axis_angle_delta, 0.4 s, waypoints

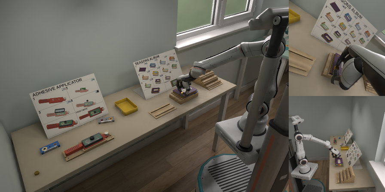R 469 283 66, 0 0 -100, 99 12 0, 7, tips 25 46 154, 26 84 156, 9 64 89, -14 61 79, -31 60 72. Base. Camera -716 944 924, 80 -25 -54, -32 -95 -4

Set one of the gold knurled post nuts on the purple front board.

position: 0.0 0.0 -0.4; rotation: 0.96 0.27 0.08 0.1; gripper: 0.0; thumb: 0.1 0.4 -0.1; index: 0.1 -0.4 -0.1; middle: 0.0 0.0 0.0; ring: 0.0 0.0 0.0; little: 0.1 0.0 0.0
base: 0.0 0.0 0.0
